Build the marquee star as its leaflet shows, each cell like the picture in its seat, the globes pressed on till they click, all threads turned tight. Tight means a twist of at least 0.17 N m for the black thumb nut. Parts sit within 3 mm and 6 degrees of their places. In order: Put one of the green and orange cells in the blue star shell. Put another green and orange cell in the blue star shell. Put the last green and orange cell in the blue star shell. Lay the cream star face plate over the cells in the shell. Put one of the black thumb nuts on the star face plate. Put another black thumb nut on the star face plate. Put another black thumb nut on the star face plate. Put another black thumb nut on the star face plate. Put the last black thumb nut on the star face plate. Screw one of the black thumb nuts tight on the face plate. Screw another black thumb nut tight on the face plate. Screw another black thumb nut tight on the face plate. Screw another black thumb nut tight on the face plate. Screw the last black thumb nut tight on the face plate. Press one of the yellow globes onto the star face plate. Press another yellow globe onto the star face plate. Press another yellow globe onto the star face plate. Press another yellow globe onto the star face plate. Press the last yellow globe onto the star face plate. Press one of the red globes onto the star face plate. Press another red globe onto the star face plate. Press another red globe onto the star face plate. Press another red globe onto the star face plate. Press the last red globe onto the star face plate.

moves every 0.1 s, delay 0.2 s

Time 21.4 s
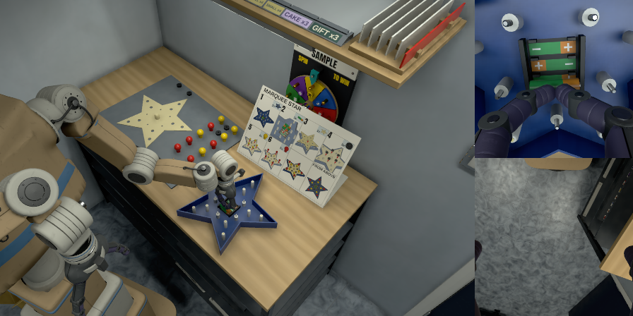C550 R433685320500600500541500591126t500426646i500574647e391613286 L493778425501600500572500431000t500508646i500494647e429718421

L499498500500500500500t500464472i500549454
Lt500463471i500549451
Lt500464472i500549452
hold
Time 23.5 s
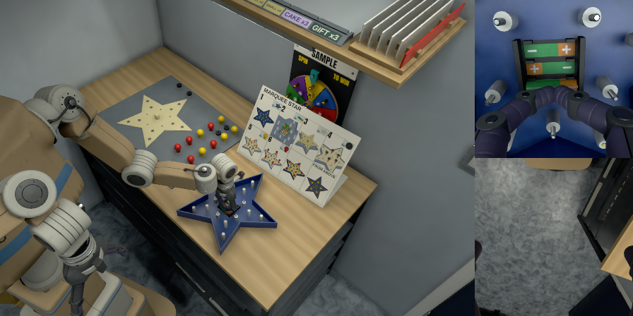C550 R433685319500600500541500591126t500426646i500574647e391613287 L493781424502600500572499431000t500506644i500495645e429717418

L495504502t500479487i500535476
L495495502t500474482i500539469
L494487502500501501500t500483490i500528482
L491480503500504500500t500499498i500505496
L478479506500510500500t500510502i500489502
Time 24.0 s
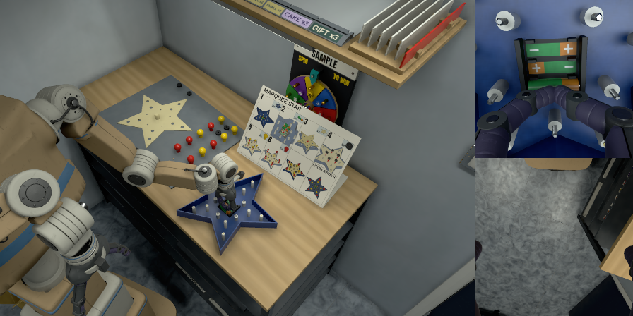C550 R434685320500600500541500591126t500426646i500574647e391613287 L493780425500600500572500430000t500506644i500496644e428718421

L464481511500518500500t500510502i500487502
L450485519500528501500
L443489525500537501500
L442493531500544501500
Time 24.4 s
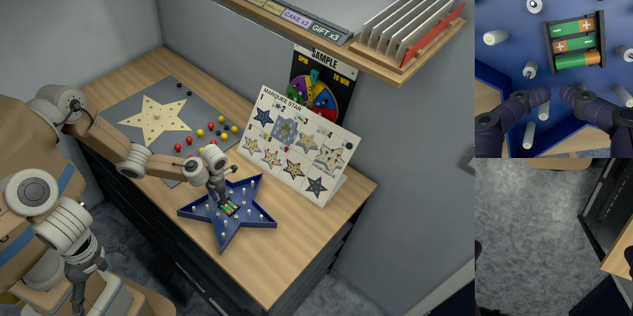C550 R433685320500600500541500591126t500426646i500574647e391613286 L480773429501600500553500415014t500516645i500486646e416723433

L443496536500548501500
L446498541501549501500
L449499545501549500500
L453501549501548500500
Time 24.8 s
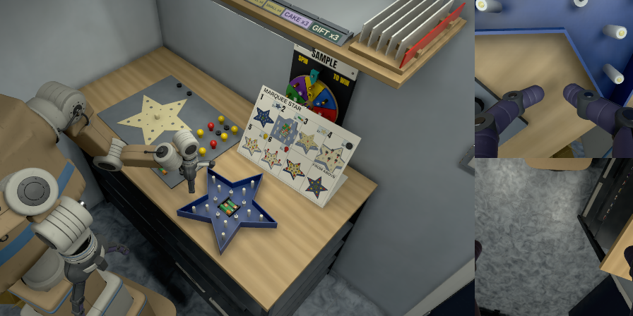C550 R433685320500600500541500591126t500426646i500574647e391613286 L455771446501600500482500402017t500517646i500483646e394727440

L458502551501544501500
L463504551501538501500
L471505545501529501500
L479507534501520501500
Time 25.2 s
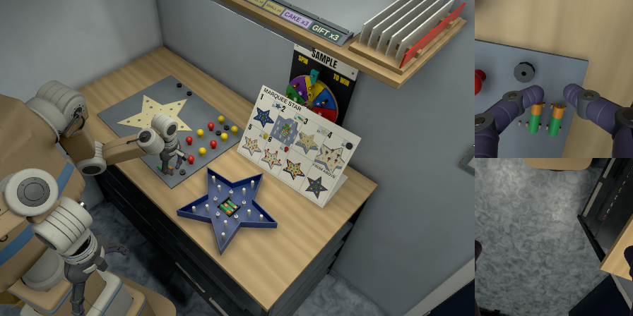C550 R433685320500600500541500591126t500426646i500574647e391613287 L439772467501600499432500427017t500517646i500483646e383727435

L486507523501512501500
L493504511
hold
hold
